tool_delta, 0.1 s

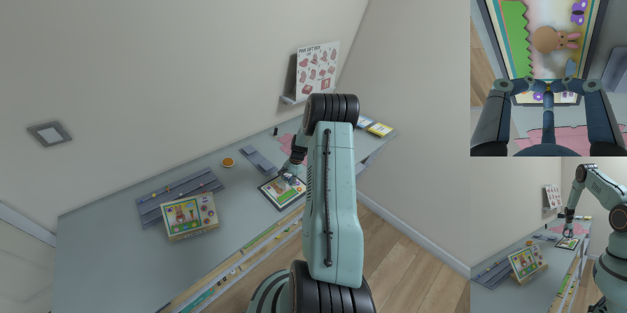R 282 724 585, 0 100 -1, -6 1 100, 7, tips 0 -12 132, 10 6 132, -10 6 132. Base. Camera 769, 0 68 73, 100 0 0

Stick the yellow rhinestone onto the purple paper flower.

R455504505500499500493t500508495i490494492m509495493 B500500500
